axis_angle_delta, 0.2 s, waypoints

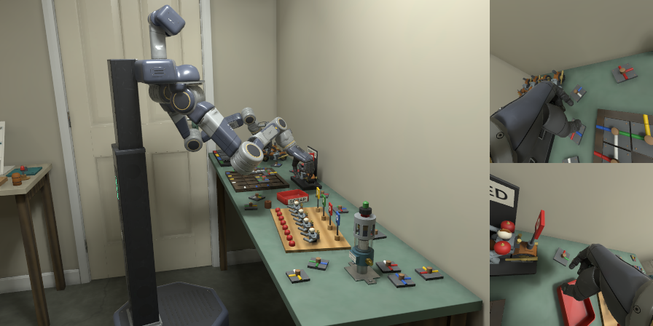R 553 -235 83, 0 1 -100, 73 -68 0, 20, tips 14 22 125, 15 71 126, 6 44 74, -10 40 66, -21 39 60. L 590 205 87, -1 1 -100, -91 -42 0, 20, tips 15 -23 125, 15 -72 126, 6 -44 74, -10 -41 66, -21 -39 60. Base. Camera -291 -1614 566, 38 89 -25, 92 -39 -2

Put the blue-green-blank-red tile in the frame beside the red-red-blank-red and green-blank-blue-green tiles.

right position: 0.9 -6.1 0.0; rotation: -0.24 0.10 -0.97 0.6; gripper: 2.1; thumb: 0.0 0.0 0.0; index: 0.0 0.0 0.0; ring: 0.0 0.0 -0.1; little: 0.1 0.0 -0.1
left position: 4.2 -4.2 0.0; rotation: -0.34 -0.32 -0.88 0.8; gripper: 2.0; thumb: 0.0 0.0 0.0; index: 0.0 0.0 0.0; middle: 0.0 0.0 -0.1; ring: 0.0 0.0 -0.1; little: 0.0 0.0 0.0
base: 0.0 0.0 0.0
